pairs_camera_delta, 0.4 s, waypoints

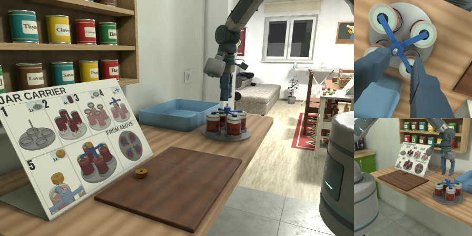R 197 -83 1095, 0 97 24, -41 22 -89, 37. Base. Camera 361, 0 -97 -25

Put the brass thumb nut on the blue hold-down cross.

position x=-84 y=+40 z=-114 rotation rx=-0.1 ry=-11.6 rz=-3.1 grip=+3 | base forward=+0 left=+0 turn_left=+0.0
